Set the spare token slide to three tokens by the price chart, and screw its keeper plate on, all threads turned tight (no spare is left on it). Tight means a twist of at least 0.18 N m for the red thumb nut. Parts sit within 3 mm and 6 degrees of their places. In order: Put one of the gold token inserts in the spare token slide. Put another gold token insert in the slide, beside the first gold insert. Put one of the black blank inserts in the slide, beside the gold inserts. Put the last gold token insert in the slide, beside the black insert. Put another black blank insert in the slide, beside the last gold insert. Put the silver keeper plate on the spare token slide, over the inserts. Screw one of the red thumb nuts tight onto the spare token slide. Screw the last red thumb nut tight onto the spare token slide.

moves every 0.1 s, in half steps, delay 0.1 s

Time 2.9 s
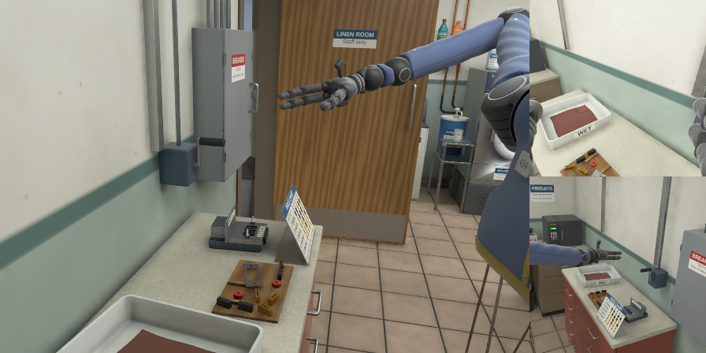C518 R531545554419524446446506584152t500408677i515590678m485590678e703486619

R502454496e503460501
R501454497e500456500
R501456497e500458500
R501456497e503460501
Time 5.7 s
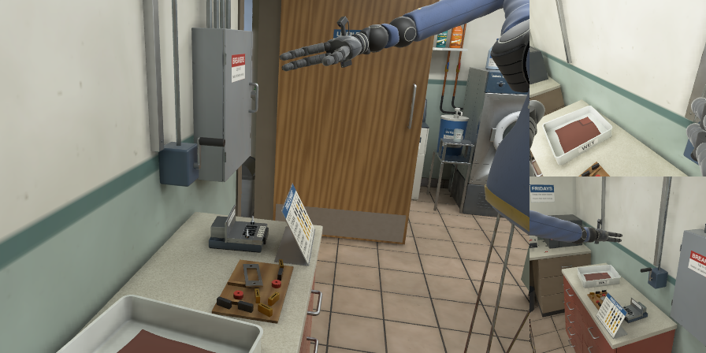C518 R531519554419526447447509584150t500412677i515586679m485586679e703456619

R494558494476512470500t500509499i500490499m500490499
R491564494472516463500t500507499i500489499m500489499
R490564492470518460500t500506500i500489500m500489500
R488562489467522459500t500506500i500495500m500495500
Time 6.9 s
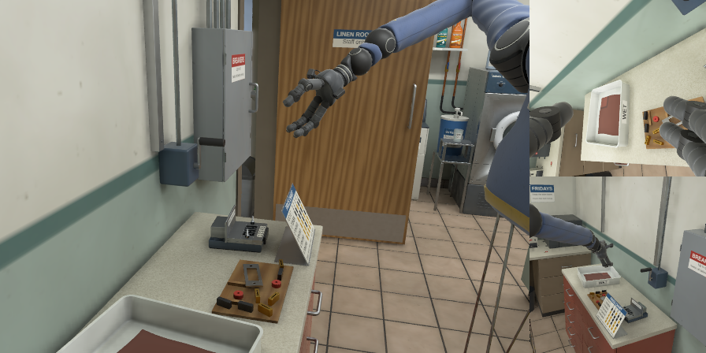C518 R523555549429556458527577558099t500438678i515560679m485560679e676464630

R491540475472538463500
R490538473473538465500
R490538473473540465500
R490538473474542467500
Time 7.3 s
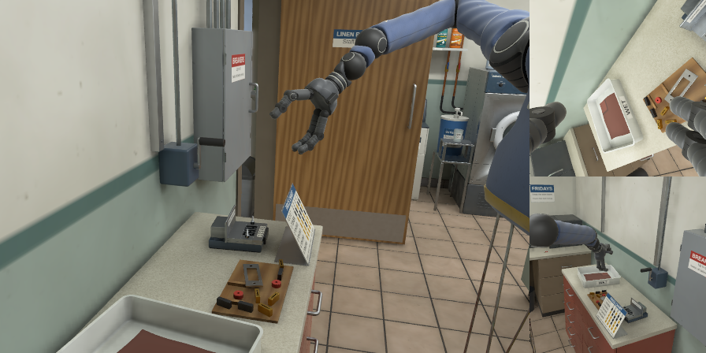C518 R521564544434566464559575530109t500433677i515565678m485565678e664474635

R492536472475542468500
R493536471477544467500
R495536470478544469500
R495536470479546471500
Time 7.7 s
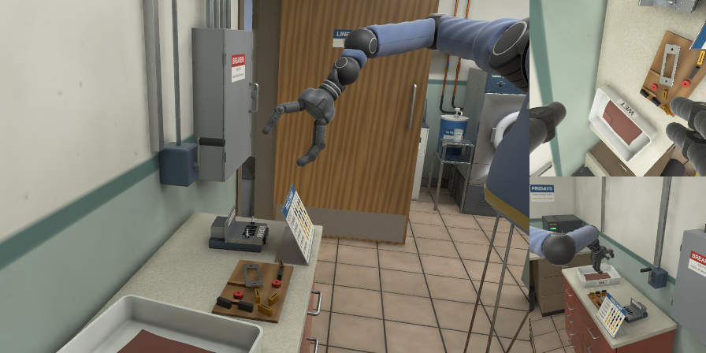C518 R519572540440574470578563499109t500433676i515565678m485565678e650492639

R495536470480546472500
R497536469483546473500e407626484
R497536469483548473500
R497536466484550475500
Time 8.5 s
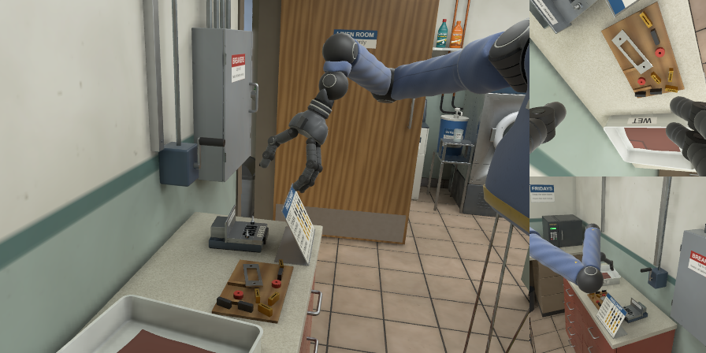C518 R518589529454587483570524433109t500433676i515565678m485565678e611537630

R504516481495524489500e463468495
R503516479494526490500e465466494
R503520479494528490500e464466492
R503520479494526490500e465466489
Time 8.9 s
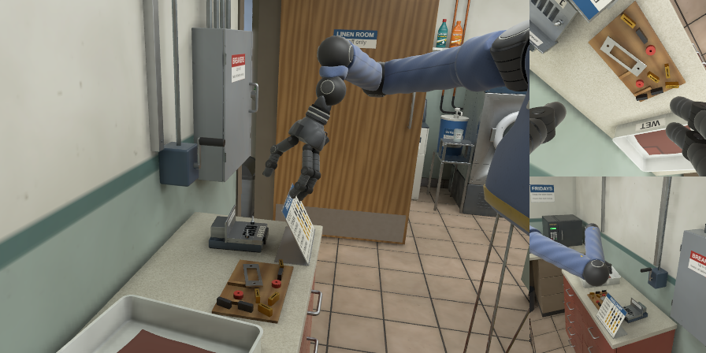C518 R518593525458590488557516419109t500433676i515565678m485565678e601532628

R503518479495526489500e464468492
R507520477495528489500e459466488
R508524471494532490500e453462482
R508526471494536490500e447462477
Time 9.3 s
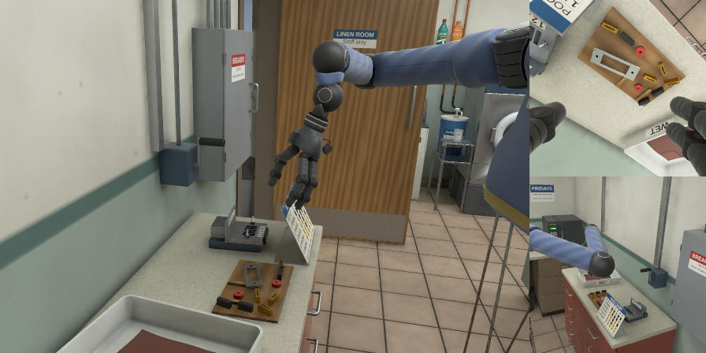C518 R518599521463593493538508408109t500433676i515565678m485565678e591526625

R509530466494540487500e437462472
R513536461494544487500e429460463
R518540453494546487500e422464452
R523540450495546489500e420470445
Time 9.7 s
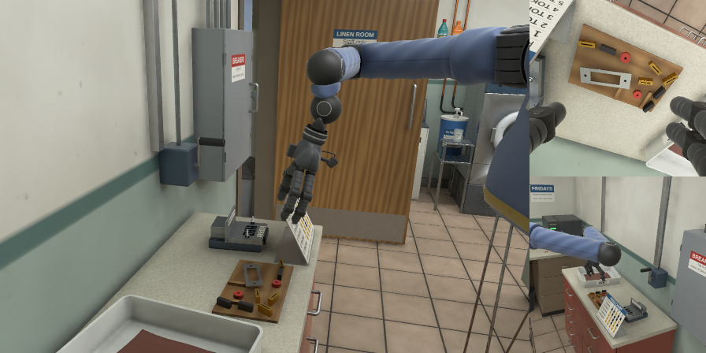C518 R520606515469595498513502401109t500433676i515565678m485565678e576517617

R528534454498542489500e424472444
R528522463498532494500e444474453
R525512472500520496500e464476473
R516504485499510498500
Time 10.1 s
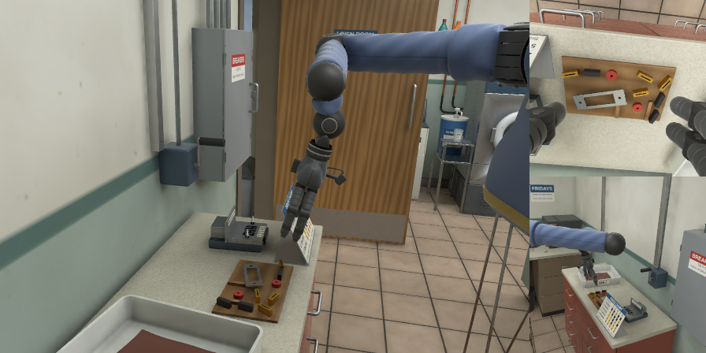C518 R525614505475597505481500402109t500433676i515565678m485565678e559511605

hold
hold
hold
hold
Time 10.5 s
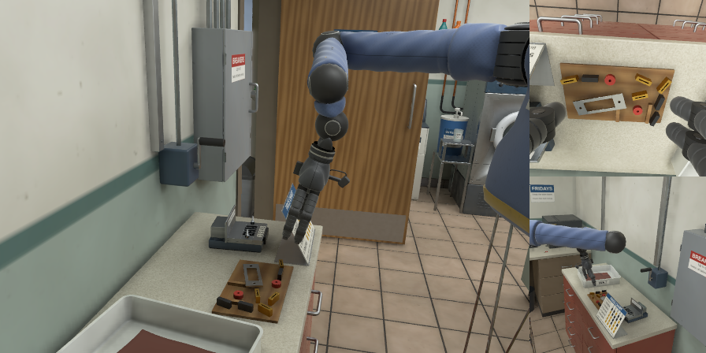C518 R526614505476597505479500402109t500433676i515565678m485565678e556509603

hold
R503494493
R505494492
hold
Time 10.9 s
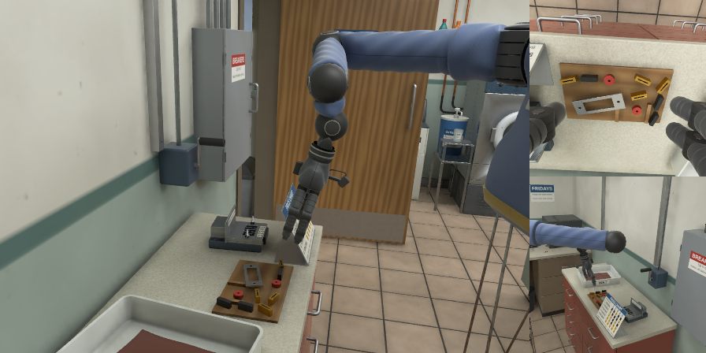C518 R526614504476597505479500402109t500433676i515565678m485565678e556509603

hold
hold
R503506498502494499500t500510500i500493500m500493500e507496507
R502516496502490496500t500515500i500489500m500489500e504496507
R500520496502486496500i500489500m500489500e506496506
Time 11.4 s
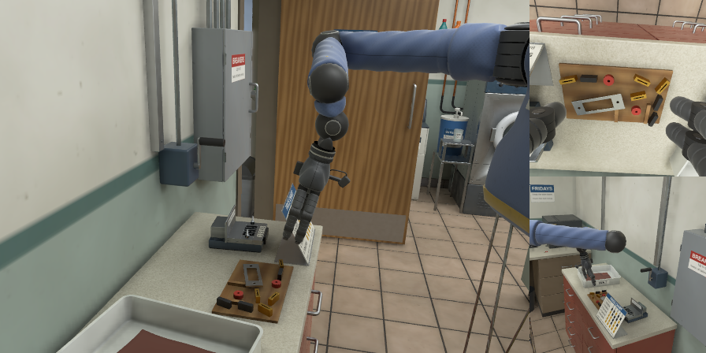C518 R527614504476597505479500402109t500433676i515565678m485565678e555509602

R500522496503484498500t500506500i500489500m500489500e503496505
R498524497503482498500t500502500i500488496m500488496e502490503
R498526494503478498500t500502500i500488492m500488492e497482499
R496528490503474498500t500507497i500488486m500488486e495480496
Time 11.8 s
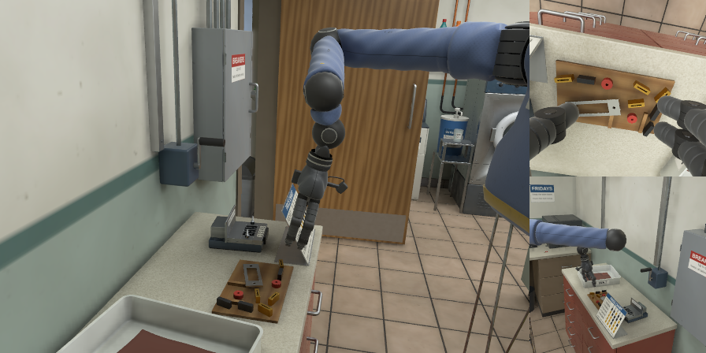C518 R526620504478597505492503400079t500447677i515549678m485549678e554507601

R492528488503470498500t500511490i500488486m500488486e494480494
R490528488505468497500t500512486i500489490m500489490e494496494
R492528488505468497500t500512485i500490495m500490495e496512498
R491526487505468497500t500510491i500491499m500491499e496516498
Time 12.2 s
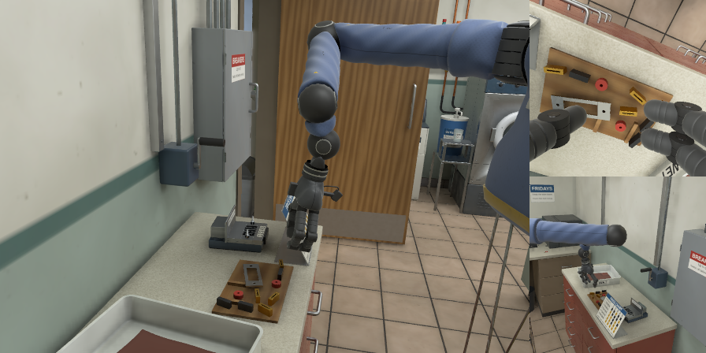C518 R524627502479598503513506401051t500459668i515533662m485533662e551503598

R491524487505466497500i500494500m500494500e494518499
R489522486505466497500t500505499i500495500m500495500e495514496
R491526487504468495500t500506500i500495499m500495499e494516499
R486520485504468495500t500507500
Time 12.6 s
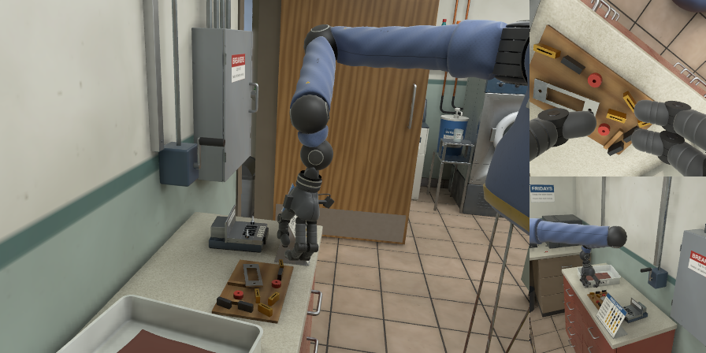C518 R522633499482598502537509408032t500469658i515524660m485524660e548506596

R488524484504468495500
R488522484503468493500t500504500i500499500m500499500e494528494
R488524484504468491500t500503500e495530492
R488524484504470491500t500500499i500499500m500499500
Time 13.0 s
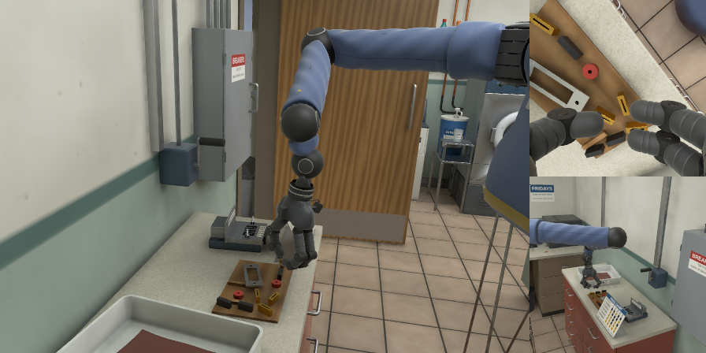C518 R519638497486599501558509419022t500476659i515520660m485520660e546509593

R485520484504472491500t500504497i500495498m500495498
R489528486502474489500t500501500i500499500m500499500
R487522487501476490500t500505499i500497499m500497499
R490520488499482491500t500500502i500502501m500502501
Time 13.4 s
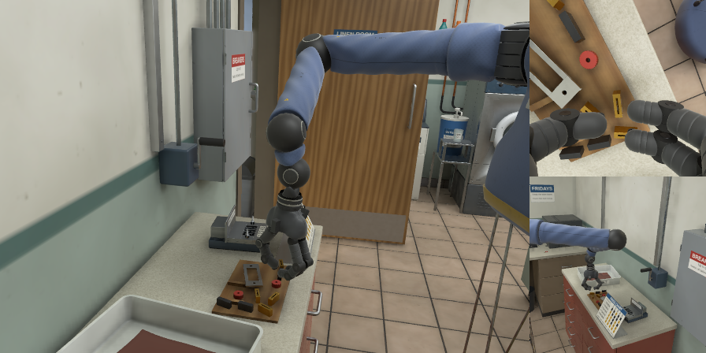C518 R516643494492600501573506432017t500478657i515518659m485518659e542513588

R494520490500486493500
R495520492500488496500t500498501
R497518492501492497500
R500510496502496499500
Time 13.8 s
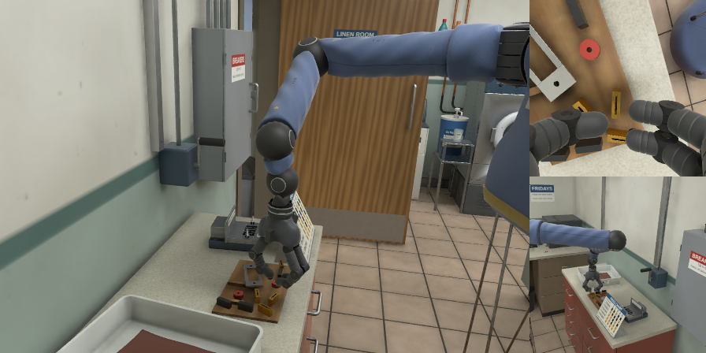C518 R514649492499600500582501443017t500479659i515519660m485519660e540515585

R501502497500498500500
hold
hold
R503496498
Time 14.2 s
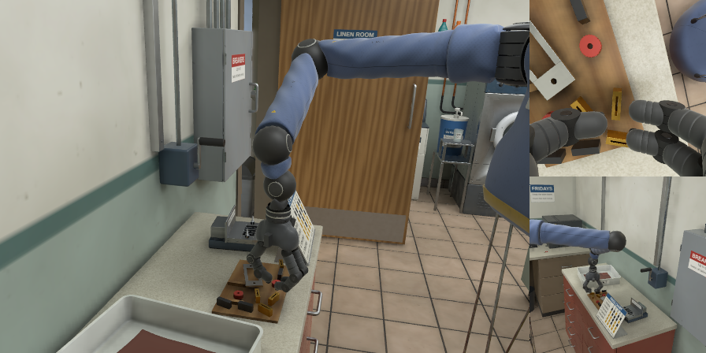C518 R513651492500600500583500444018t500478658i515519660m485519660e539516584

hold
hold
R502496499
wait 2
R503498498
hold
R502504499
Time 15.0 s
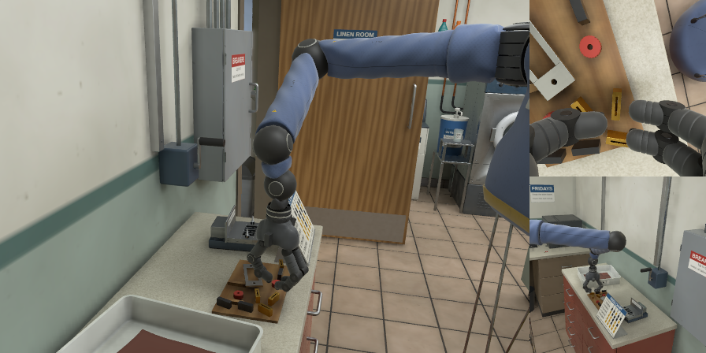C518 R514650492500600500583500444018t500478658i515519660m485519660e539516584

R501514497
R501524497e498512497
R501530497
R502528499
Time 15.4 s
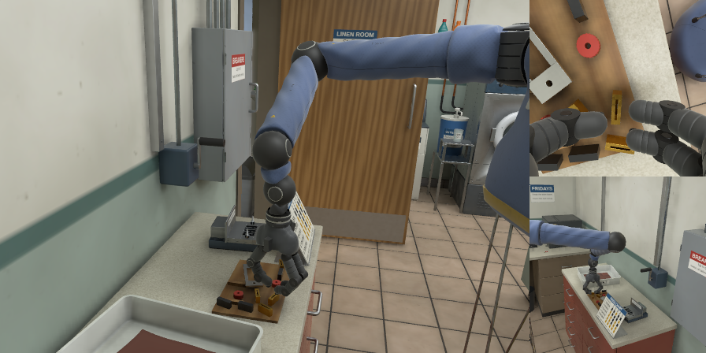C518 R513655492500600500583500444018t500478658i515519660m485519660e539518584

R503524498
R503516498
R502512499
R502508499
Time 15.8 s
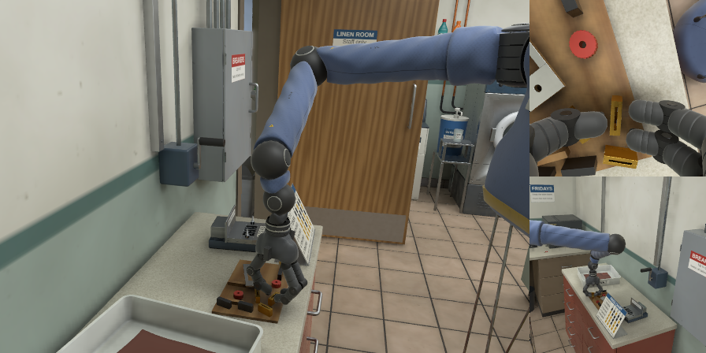C518 R514659492500600500583500444018t500478658i515519660m485519660e538521583

hold
hold
hold
hold
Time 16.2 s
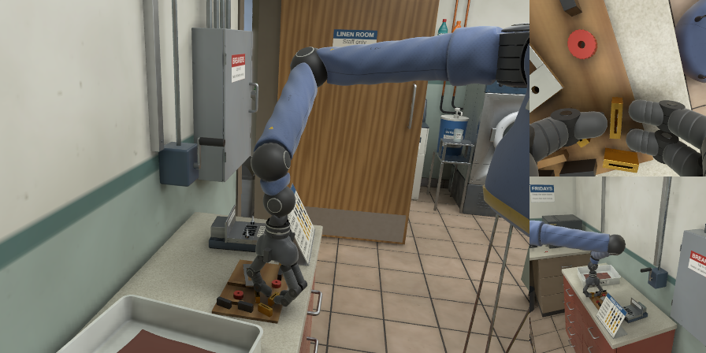C518 R514661492500600500583500444018t500478658i515519660m485519660e538522582

hold
Rt500506500i500496500m500496500
hold
Ri500495500m500495500
Rt500504500i500495500m500495500
Ri500495500m500495500
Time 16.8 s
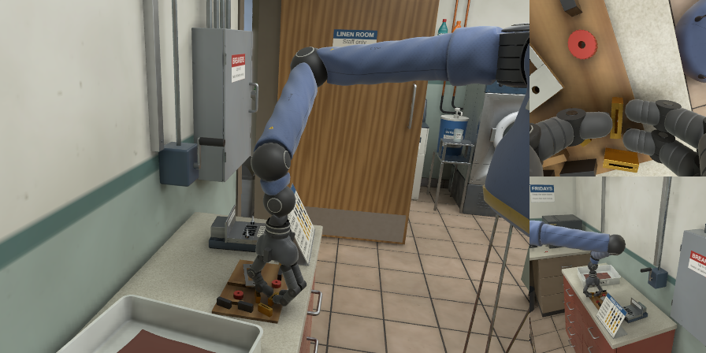C518 R514661492500600500583500444010t500483658i515516660m485516660e538522583

Rt500498500i500495500m500495500
Rt500500499i500500499m500500499
Rt500502498i500500499m500500499
R502496499
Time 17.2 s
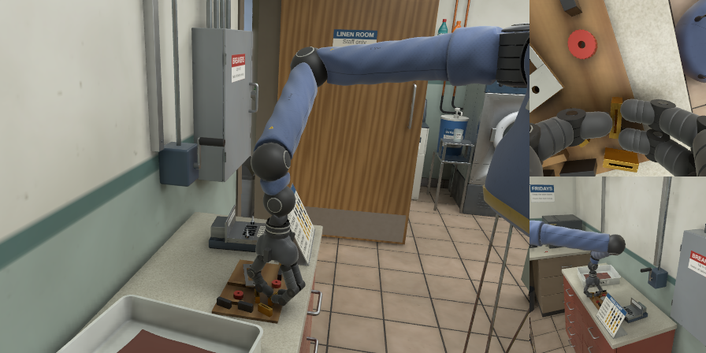C518 R514661492500600500583500444006t500483659i515512660m485512660e539522583

R502490499t500504499i500498500m500498500
R502478499
R503462498i500498499m500498499
R503440501498504501500t500503498i500497498m500497498e510466515
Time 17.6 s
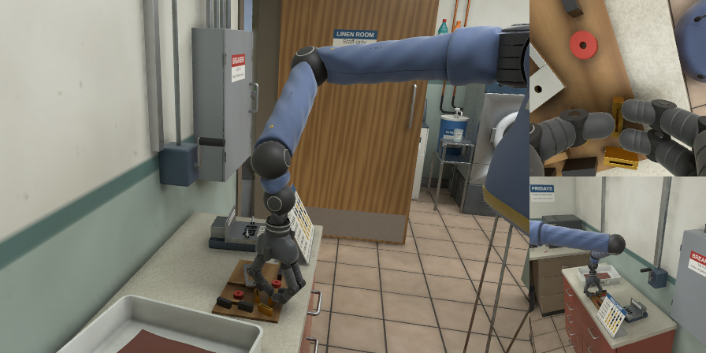C518 R514659492500600500583500444004t500486658i515512660m485512660e539521583

R500418504498510504500t500504498i500496498m500496498e517452527
R499406517499520510500e530450543
R500402533497530518500t500505497e547454558
R496408550496538524500i500495498m500495498e562456572
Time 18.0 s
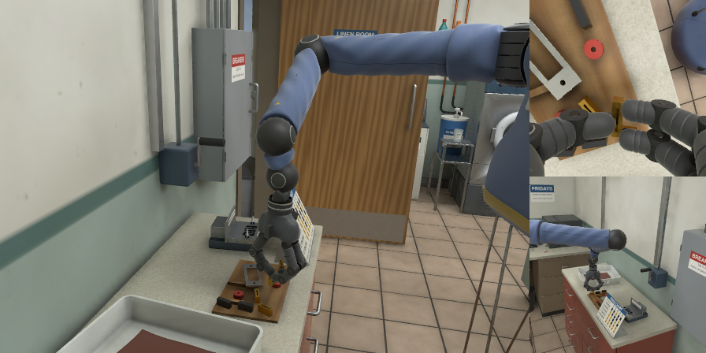C518 R513644494496600499579503438004t500486658i515512660m485512660e542512588

R493426566497540525500t500506497
R487442580497542525500
R488466589497546521500t500507496i500494497m500494497
R484472593496548517500
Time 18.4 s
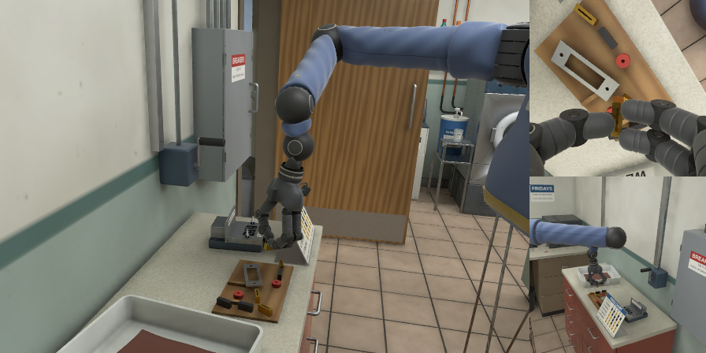C518 R511628508478598501556513418004t500486659i515512660m485512660e557505603

R482478595495548510500e581496560
R481484597490548504500e580492555
R481488600489546498500
R480496603488544489500
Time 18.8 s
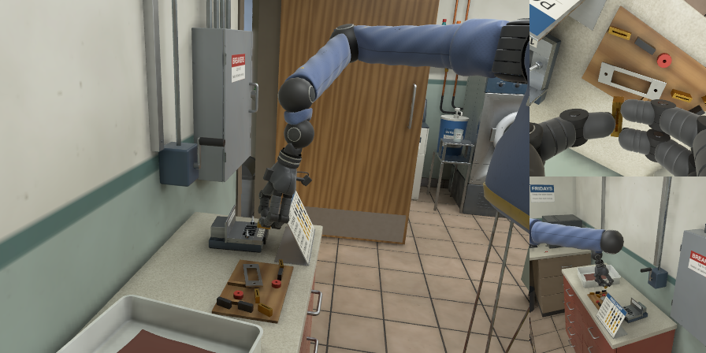C518 R506623528471596505523512403004t500486659i515512660m485512660e573503616

R476492603484540482500
R477502605483534477500e554502529
R477510609483528477500e538500518
R477520602487520480500
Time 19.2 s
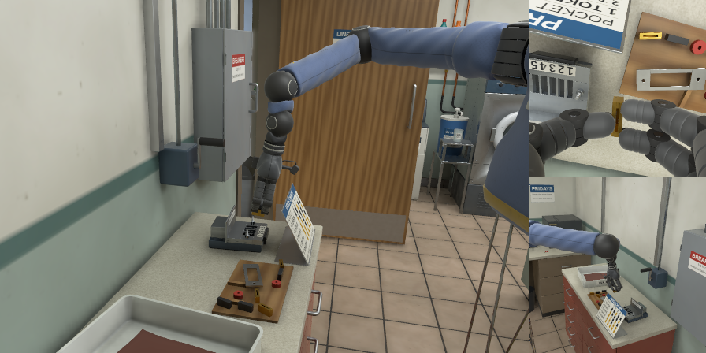C518 R502624551484599501495500400004t500486659i515512660m485512660e586504624

R482536587491510487500
R489546561
R497548533
R501534509
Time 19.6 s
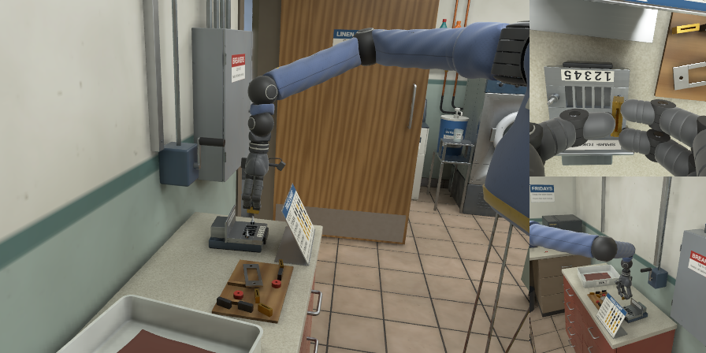C518 R498631570495600494485493401004t500486659i515512660m485512660e590506626

R502514499
R502500496500500500500
hold
hold
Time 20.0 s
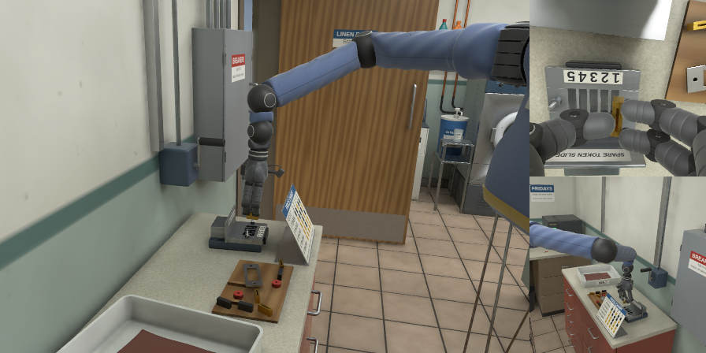C518 R498636571495600494485494401004t500486659i515512660m485512660e589508625

R503506498
R503520498500498500500
R502532496
R502534496500498500500
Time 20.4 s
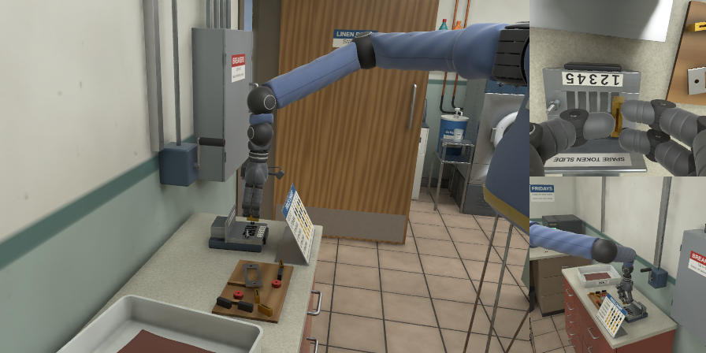C518 R498638571495600494485494401004t500486659i515512660m485512660e589509625

R503532498e492510495
R503528498e492510495
R502514499e496506498
Re496502498
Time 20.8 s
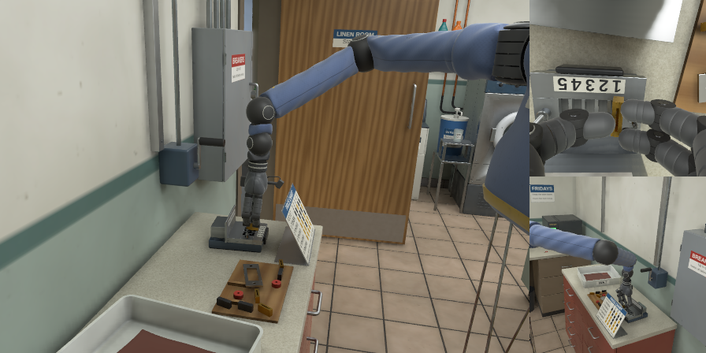C518 R498646571495600494487494401004t500486659i515512660m485512660e587511624

hold
hold
R496500498499500503500
R487498499498500504500
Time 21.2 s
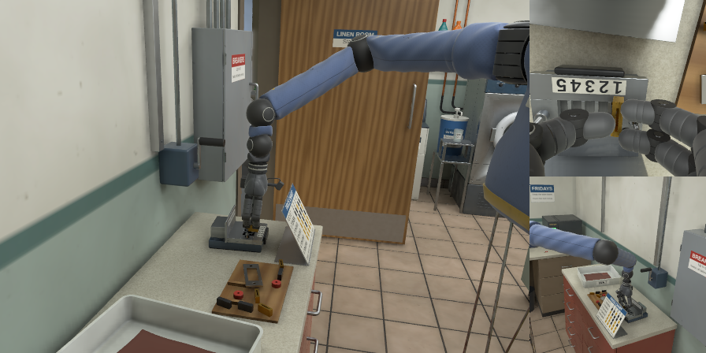C518 R498647571495600494487493401004t500486659i515512660m485512660e586511624

R487500501
R488502500498502501500
R494506499
R499506498499500503500
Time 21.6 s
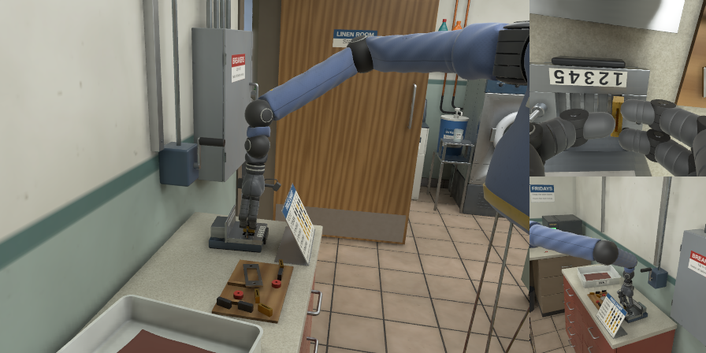C518 R495648571494600493486492401004t500486659i515512660m485512660e586512623

R501506497t500508495
R502504499
R503502498
R504500500
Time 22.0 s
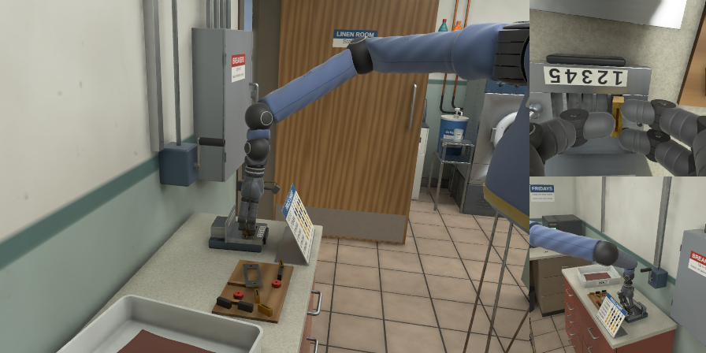C518 R495650571493599492486491401004t500486659i515512660m485512660e586513623

R504500500
R504500500502500499500
R502500496507500496500
R500500493511500491500
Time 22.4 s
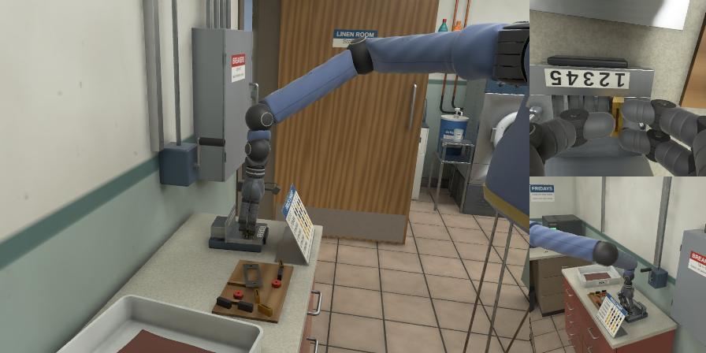C518 R495651572493599492486491401004t500486658i515512660m485512660e586513623

R497500492514500489500
R497502492514500489500
hold
R501500497505500497500
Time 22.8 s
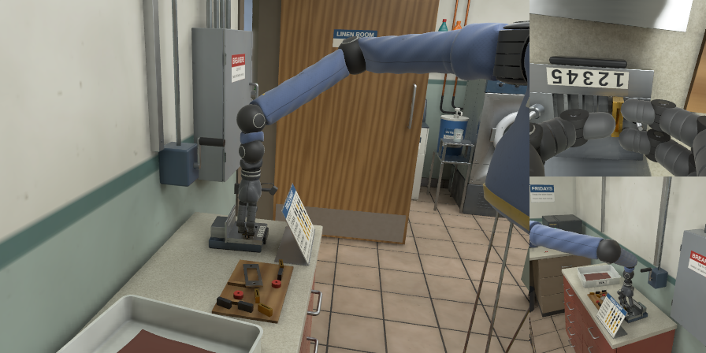C518 R495651571500600501486501401004t500486658i515512661m485512660e577513618

hold
hold
Rt500506497i500495497m500495497
R502498499t500502499i500498499m500498499
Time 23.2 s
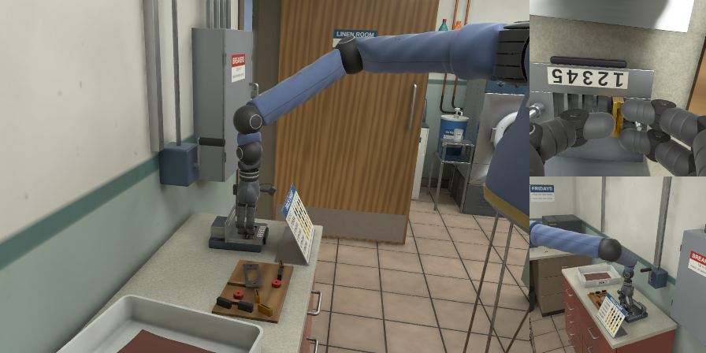C518 R495651571501600503486503401004t500486658i515513661m485513661e575513617

Rt500499500i500501500m500501500
Rt500497500i500502500m500502500
Rt500496500i500504500m500504500
hold
Ri500503500m500503500
hold
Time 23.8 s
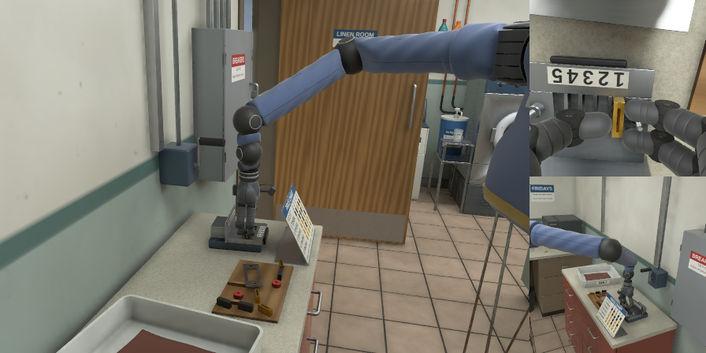C518 R495652571501600503486503401011t500482658i515516661m485516661e575513617

Rt500500501
hold
R501494497
R502492496
R503488498
R503484498
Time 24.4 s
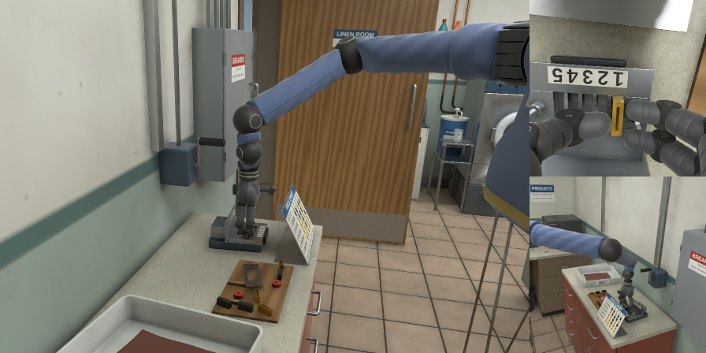C518 R495651571501600503486503401012t500482659i515517661m485517661e575513617

R502482499
hold
hold
hold
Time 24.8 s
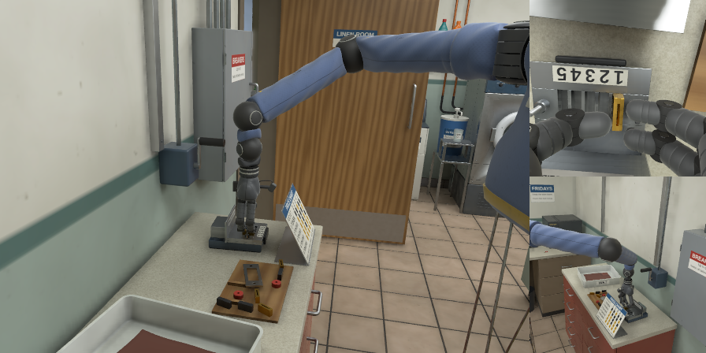C518 R494649571501600503486503401012t500482659i515517661m485517661e576512618

R503496498
Rt500504500i500495500m500495500
R502498499497500502500t500505500i500494500m500494500
R502500499492500503500t500505500
R504502500t500504500i500494500m500494500
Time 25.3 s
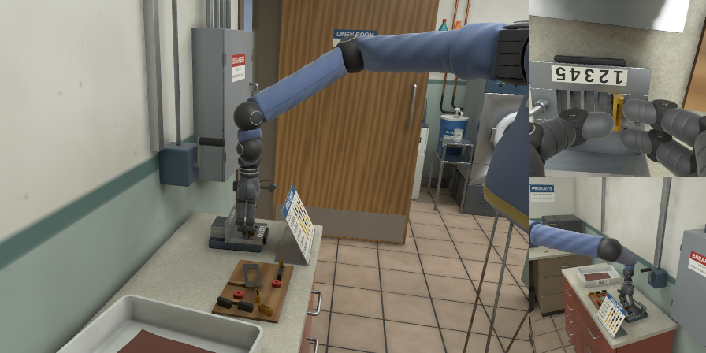C518 R494649571501600501486502401004t500486659i515513661m485513661e576512618

R503502498t500504500i500494500m500494500
R501502497t500504500
R501500497t500501499i500498499m500498499
R501502497t500503498i500497498m500497498
